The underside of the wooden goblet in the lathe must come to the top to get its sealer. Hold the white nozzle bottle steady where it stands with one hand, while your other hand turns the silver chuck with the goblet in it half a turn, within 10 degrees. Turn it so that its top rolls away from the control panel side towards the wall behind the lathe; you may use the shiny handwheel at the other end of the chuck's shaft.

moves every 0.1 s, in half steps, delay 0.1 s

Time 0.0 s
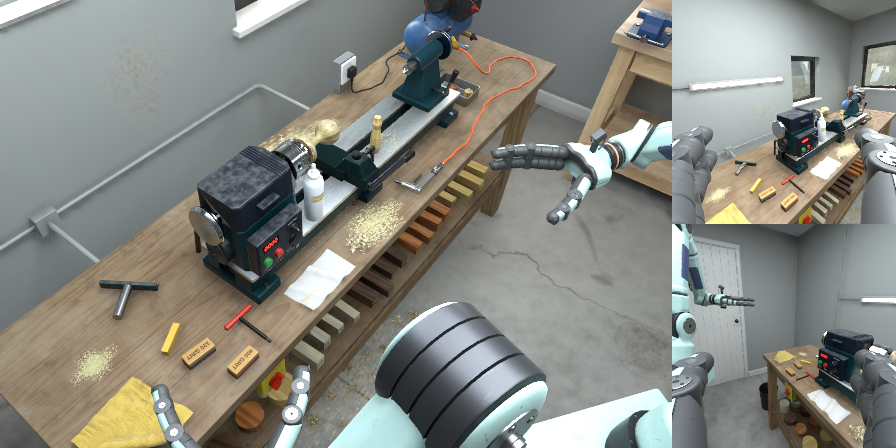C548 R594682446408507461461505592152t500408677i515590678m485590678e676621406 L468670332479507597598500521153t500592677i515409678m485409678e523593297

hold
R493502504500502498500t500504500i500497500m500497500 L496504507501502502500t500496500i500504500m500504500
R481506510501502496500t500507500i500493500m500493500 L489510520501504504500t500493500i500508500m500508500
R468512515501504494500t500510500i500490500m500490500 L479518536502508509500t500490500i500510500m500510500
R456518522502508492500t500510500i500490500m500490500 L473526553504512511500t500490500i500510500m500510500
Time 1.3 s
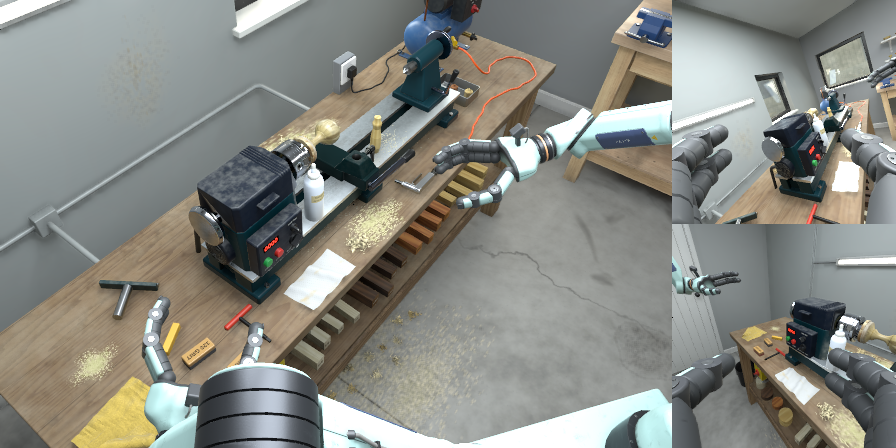C548 R561696464407530478479507598101t500434677i515558678m485558678e655624412 L450688371510493599595531493127t500576677i515427678m485427678e485612295

R419534538506514485500t500508500i500496500m500496500 L455544594505518522500t500499500i500500499m500500499e426570528
R421536539506514485500t500509500 L455542596507518522500t500497500i500503500m500503500
R419534536504516484500t500500501i500496500m500496500e425514497 L455544594507518522500t500506498i500496499m500496499
R418536536504516482500t500507500i500490500m500490500 L455544594505518522500t500504499i500497500m500497500
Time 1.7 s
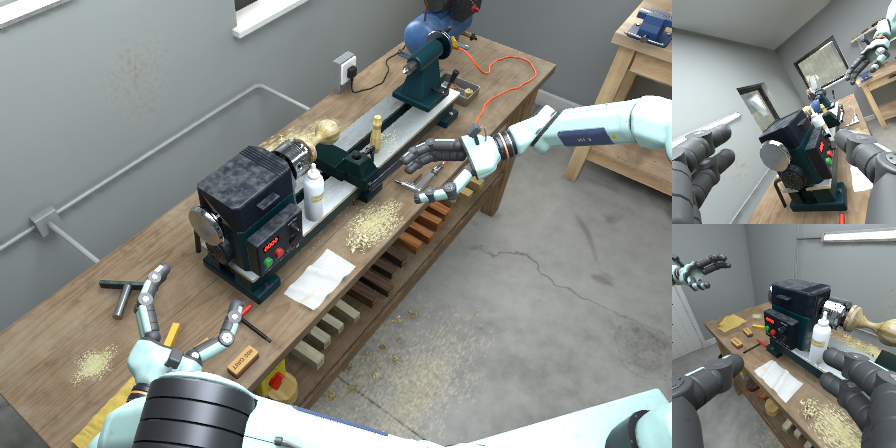C548 R543704473409540488489506599086t500444677i515553678m485553678e641627414 L441698392526490596587546481116t500569678i515431678m485431678e467628302

R420534535506514485500t500500499i500499500m500499500 L457542595505518522500
R424534533506514485500t500503499i500502500m500502500 L460540591506516520500
R429534531506514485500 L465538586506516520500
R432532525505512487500 L467534580506514520500
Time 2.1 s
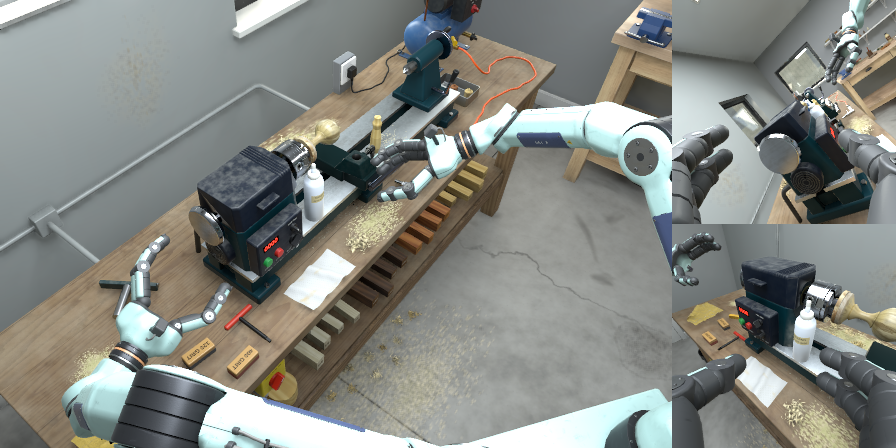C548 R527712481414551497499504600082t500446676i515550678m485550678e625632414 L433707412541490591575560472124t500574677i515428678m485428678e456646313

R437532524505512489500 L468532577504514517500
R442530521503510488500i500501500m500501500 L473530572505512515500
R447530516502510490500 L476528566505510514500
R456526510504508493500 L479522553504508511500
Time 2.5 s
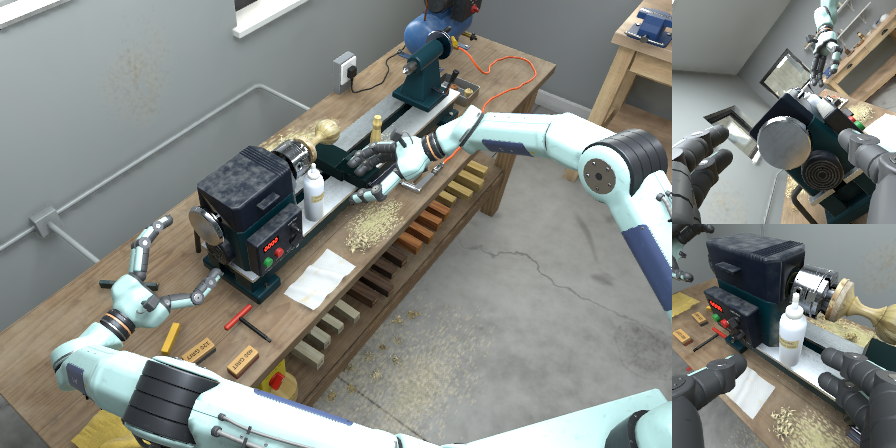C548 R513719486419559504507502600082t500446676i515551678m485551678e612640413 L427714428553492585563570467124t500574677i515428678m485428678e451665326

R468520507503506495500 L484516541502506511500
R481510504503504497500 L492508525501504506500
hold
R502500500500502500500 L500500500
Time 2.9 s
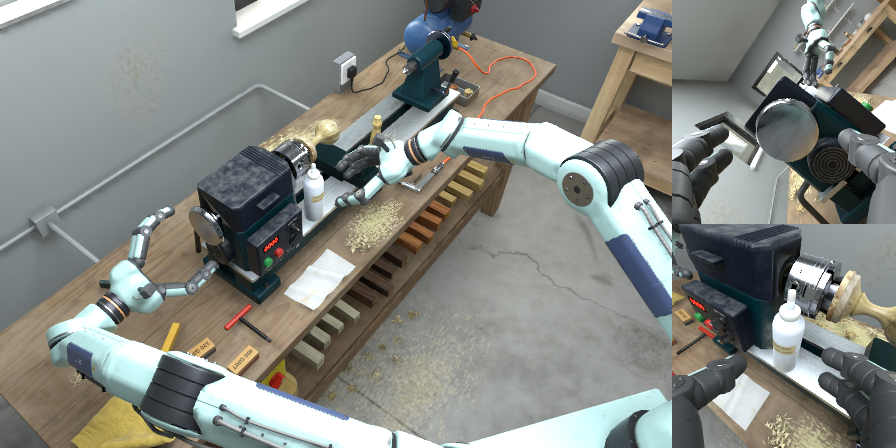C548 R507723487422561508510500599082t500446676i515552678m485552678e605645412 L425717436557494582557574465124t500574677i515428678m485428678e450679335

hold
R500500500t500501500i500499500m500499500 Lt500497500
R493504503t500504500i500496500m500496500 L501500504t500493500i500503500m500503500
R485510505t500508500i500492500m500492500 L506500510i500507500m500507500
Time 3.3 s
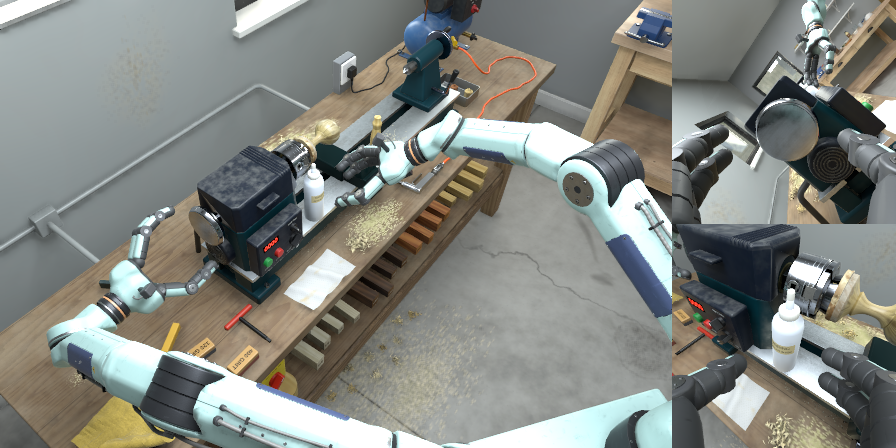C548 R507723487422561509511500599082t500447676i515551678m485551678e605644412 L425717436557494582558574465122t500572677i515428678m485428678e450679335

R472522506t500510500i500490500m500490500 L512502517t500497500i500504500m500504500
R462532505t500501500i500499500m500499500 L515502522i500504500m500504500
R455534506t500504500i500497500m500497500 L517502525502498500500i500504500m500504500
R455534506t500502500i500498500m500498500 L519502525t500499500i500504500m500504500
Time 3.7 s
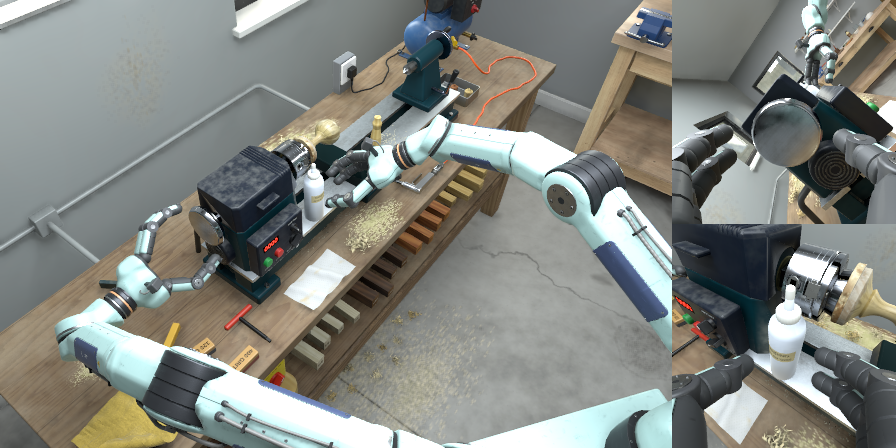C548 R500728489422562508511500599067t500454676i515544678m485544678e600651413 L428717440557494582558574465112t500568677i515434678m485434678e451678337

R460532503t500505500i500495500m500495500 L517500523t500497500i500503500m500503500
R467528502t500501500i500499500m500499500 L514500520t500499500i500501500m500501500
R475520502t500504500i500497500m500497500 L511500515t500496500i500503500m500503500
R481514502t500502500 L510500511t500499500i500502500m500502500
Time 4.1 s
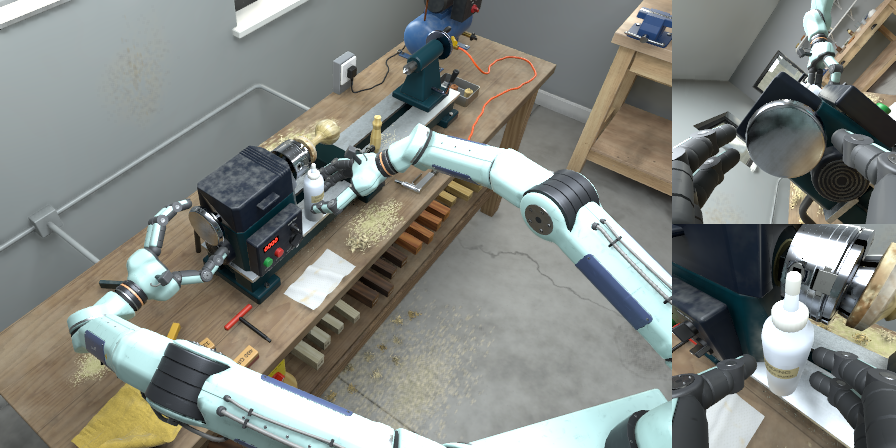C548 R492734489422562508511500599061t500458676i515541678m485541678e595663414 L431718444556494582558574466107t500566677i515437678m485437678e452677339

R489506502t500505500i500495500m500495500 L505500505t500496500i500505500m500505500
Rt500507500i500492500m500492500 Lt500494500i500507500m500507500
Rt500509500i500490500m500490500 Lt500491500i500510500m500510500
Rt500501500i500498500m500498500 Lt500490500i500511500m500511500
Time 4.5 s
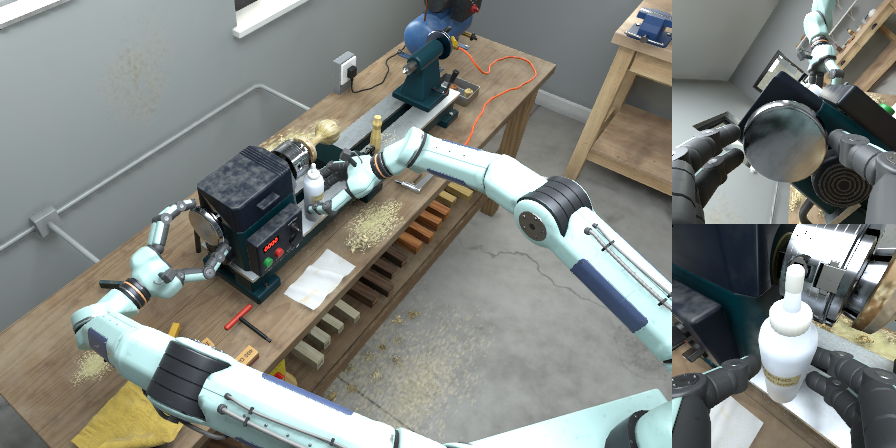C548 R490736490422562508511500599048t500464676i515535678m485535678e593667414 L432718445556494582558574466096t500561677i515443678m485443678e452677340

R500500500t500504499i500497499m500497499 Lt500501500i500499500m500499500
Rt500507498i500496498m500495498 Lt500498500i500501500m500501500
Ri500495499 Lt500494500i500503500m500503500
Rt500507499i500495499m500494499
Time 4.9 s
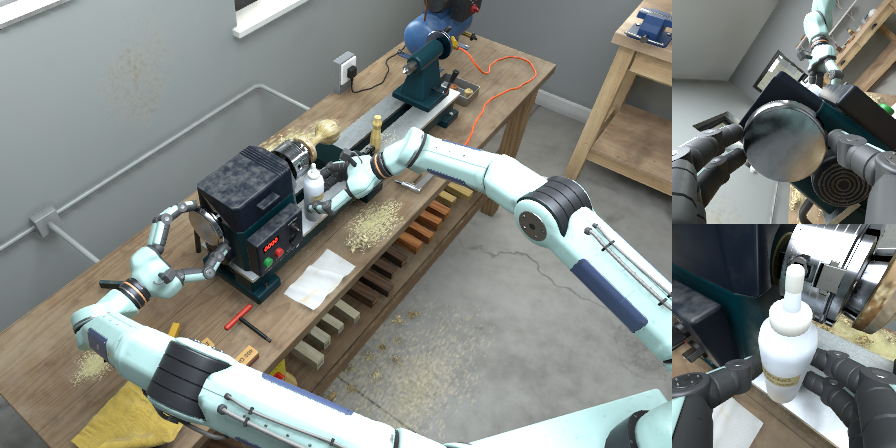C548 R490736490422561509511500599042t500467676i515532677m485532678e593667414 L432718445556494582558574466093t500560677i515445678m485445678e452677340

Lt500490500i500508500m500508500
Ri500495499 L500498500494500492500t500485499i500512499m500512499
Rt500507498 L500498500486500482500t500480499i500515499m500515499
L502498500478500470500
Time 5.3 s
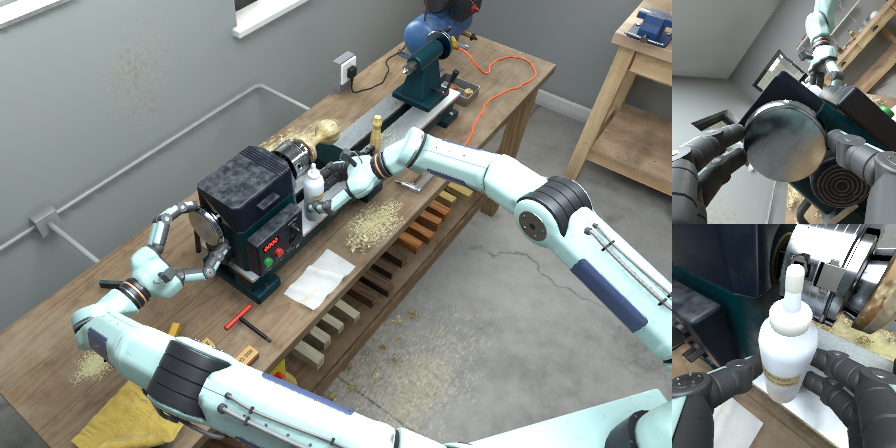C548 R490736490422561509511500599041t500467676i515531678m485532678e593667414 L432718445556494583561571464090t500559677i515447678m485447678e452677340

L502498500469500458500t500479499i500515499m500515499
L502498500459500447500
L502498500453500438500
L502498500450500433500e513476524
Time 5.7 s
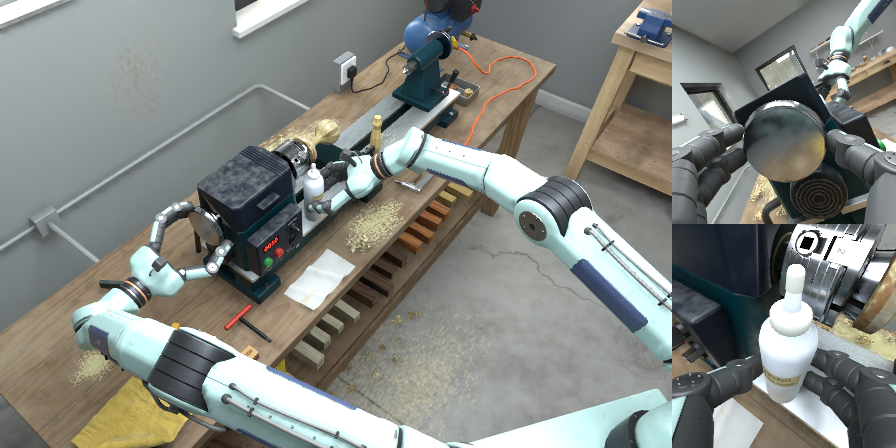C548 R490736490422561509511500599041t500468676i515531678m485532678e593667414 L432718445554497584579536450090t500558677i515447678m485447678e453672341

L500498500449500430500
L500498500449500430500
L500498500449500430500
L500498500449500430500
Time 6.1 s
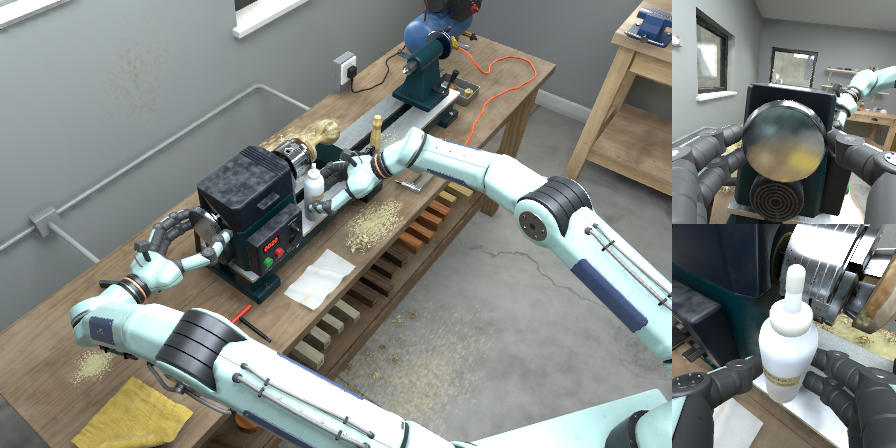C548 R490736490422561509511500599041t500468676i515531678m485532678e593667414 L432718445554502584581474448090t500558677i515446678m485446678e456668345

L502498500449500430500
L500498500449500428500
L500498500449502428500
L500498500449502430500
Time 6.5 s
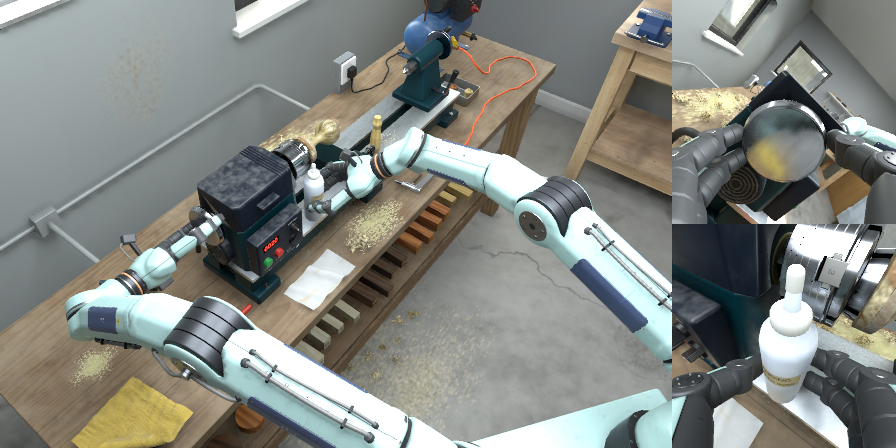C548 R490736490422561509511500599041t500468676i515531678m485532678e593667414 L432717445557507582553421470090t500558677i515446678m485446678e458667349

L500498500449500430500
L500498500449500430500
L502498500449500428500
L502498500451500431500
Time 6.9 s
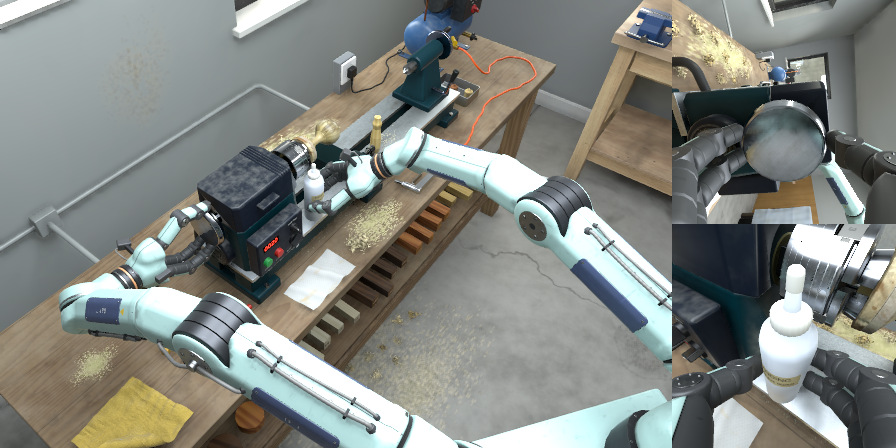C548 R490736490422561509511500599041t500468676i515531678m485532678e593667414 L431717445561509579506400506090t500558677i515446678m485446678e460671353

L502498500454500436500
L502498500460500443500
L502498500466500451500
L502498499474500463500
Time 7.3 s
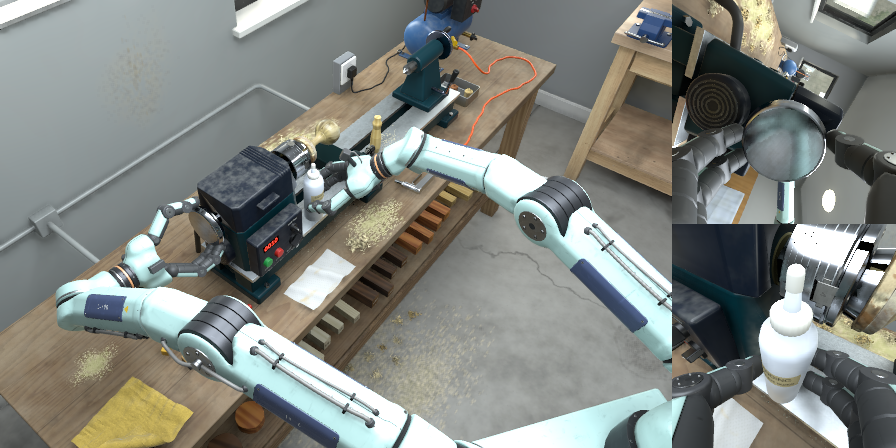C548 R490736490422561509511500599041t500468676i515531678m485532678e593667414 L431718446564507576464415538090t500558677i515446678m485446678e460677356

L502498499480500473500
L502498499490500483500
hold
hold
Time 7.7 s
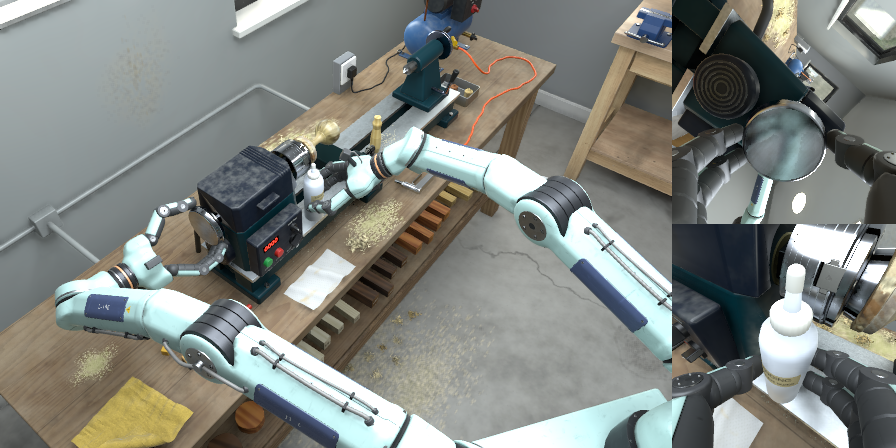C548 R490736490422561509511500599041t500468676i515531678m485532678e593667414 L431718446566506575451428549090t500558677i515446678m485446678e460680357

hold
L502498499500500500500
hold
hold
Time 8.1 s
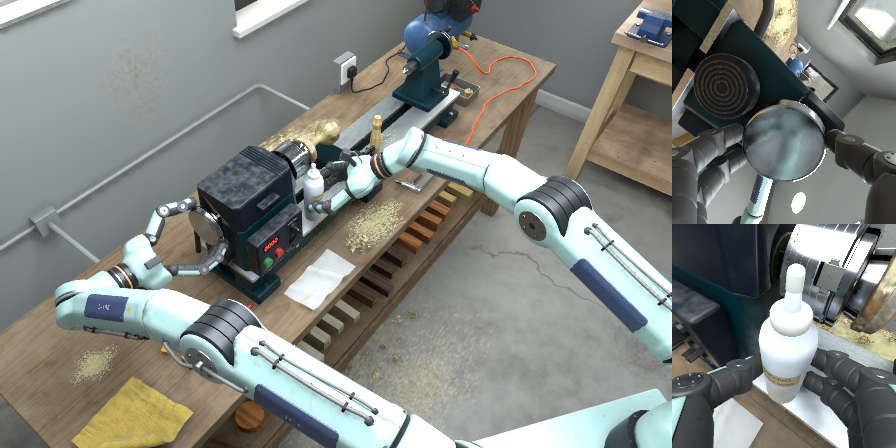C548 R490736490422561509511500599041t500468676i515531678m485532678e593667414 L431718446566506575451428549090t500558677i515446678m485446678e460680357

hold
Rt500504499i500497499m500496499 Lt500488499i500510499m500510499
Rt500501500i500499500m500499500 Lt500498500i500502500m500502500
Rt500499500i500501500m500501500 Lt500501500i500499500m500499500
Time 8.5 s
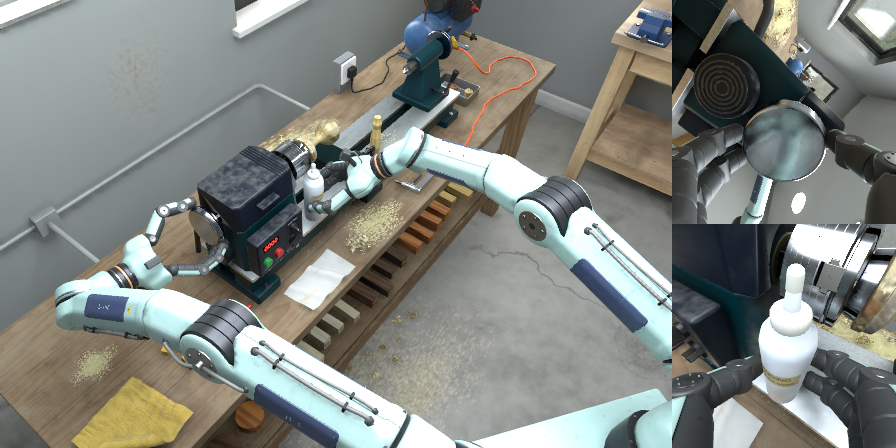C548 R490736490422561509511500599042t500467676i515532678m485532678e593667414 L431718446566506575451428549090t500559677i515446678m485446678e460680357

hold
Rt500499500i500501500m500501500 Li500499500m500499500
Rt500499500i500501500m500501500 Lt500501500i500499500m500499500
Rt500496500i500504500m500504500 Lt500502500i500497500m500497500
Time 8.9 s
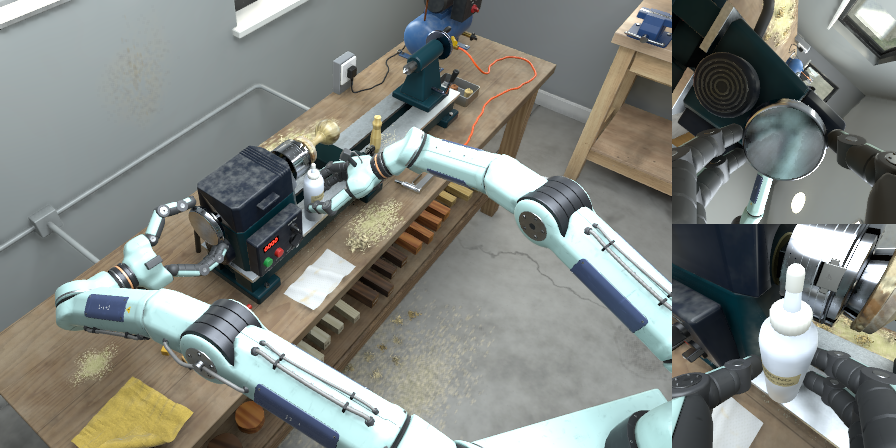C548 R490736490422561509511500599045t500466676i515533678m485533678e593667414 L431717445566506575451428549094t500560677i515444678m485445678e460680357

Rt500495500i500505500m500505500 L500500500m500498500
Lm500498500
Lt500499500i500498500m500498500
R504496499t500498500i500502500m500502500 L499500498t500501500i500497500m500496500
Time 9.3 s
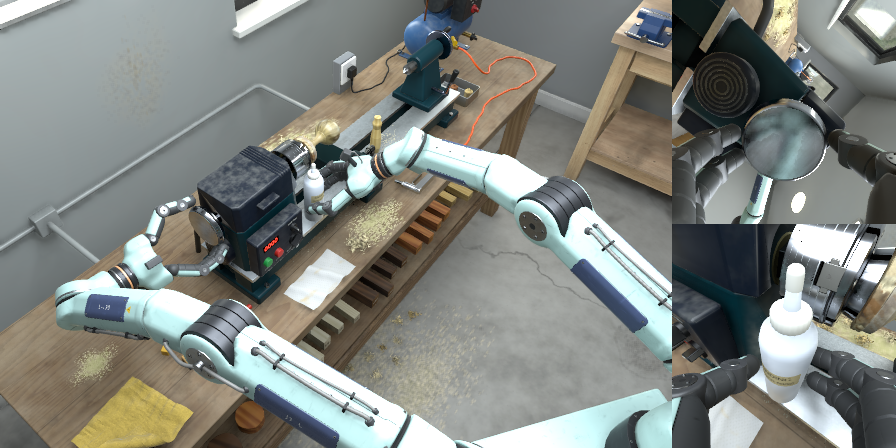C548 R490736490422561509511500599054t500461676i515538678m485538678e593667414 L431717446566506575451428549097t500562677i515442678m485443678e460680357

R513490499t500494500i500505500m500505500 L494498490500496500500t500504500i500494500m500493500
R525480498t500491500i500509500m500508500 L488498481500494500500t500508500i500491500m500491500
R538472497t500491500i500509500m500509500 L482496471500492500500t500510500i500489500m500490500
R550464495 L478500462500490500500m500492500
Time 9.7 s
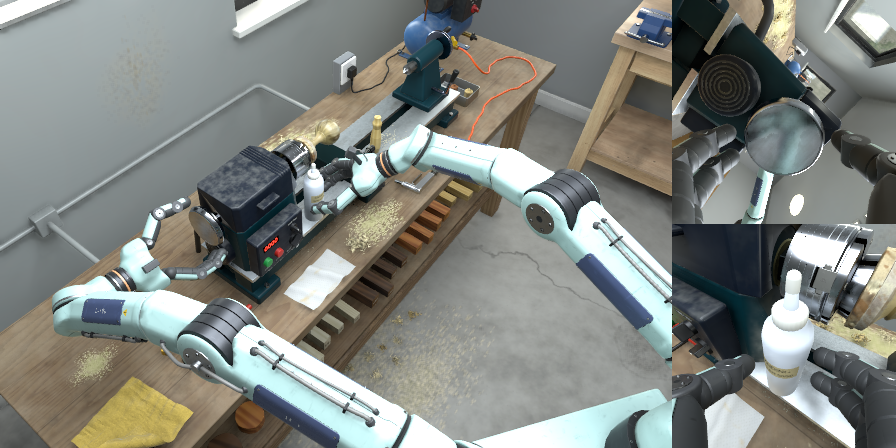C548 R494733489421561509511500599067t500454676i515544678m485544678e595663414 L429717443563506577449428547111t500567677i515434678m485435678e460678356

R565460495500500498500 L475500451500488500500
R576458493 L479500442500486500500
R580460492 L486498437500484500500
R576468493 L496498439500486500500
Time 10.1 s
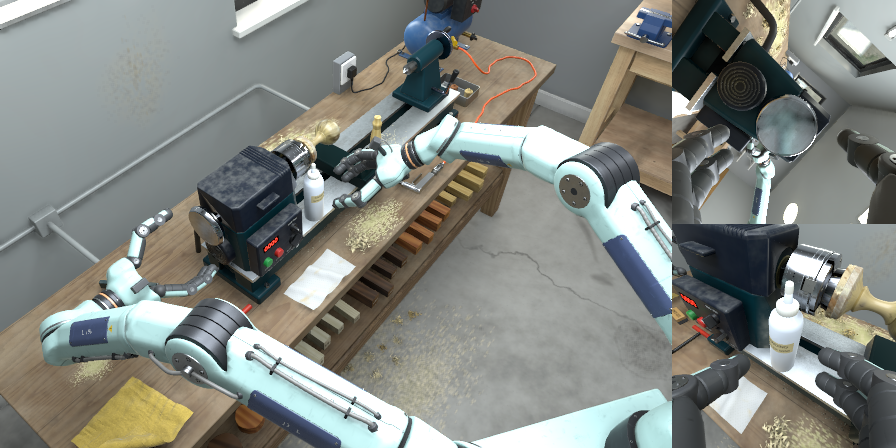C548 R508725488422561509512499599075t500450676i515548678m485548678e604647413 L424717432555505583445428541122t500572677i515429678m485429678e458670350

R561478494 L501498453498490500500
R540488495 L503500470498494500500
R519496498 L501500486
L501500496
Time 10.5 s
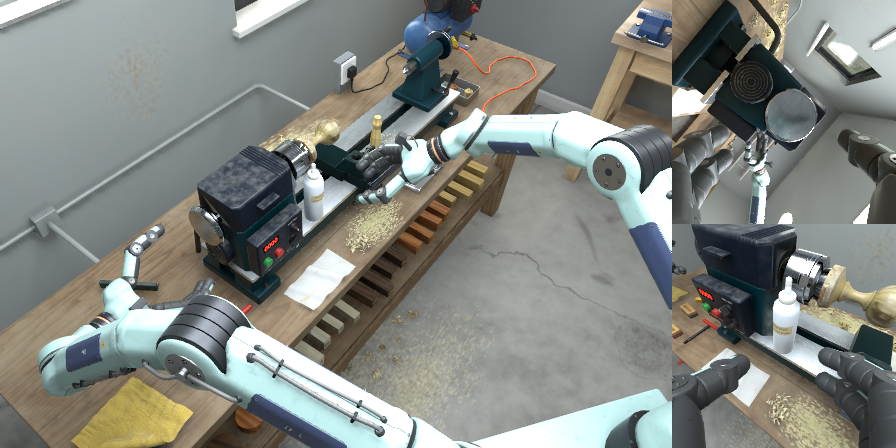C548 R520720486422561509511500599075t500450676i515548678m485548678e614637412 L424717423549506587441428538122t500573677i515429678m485428678e458660344

hold
hold
hold
hold
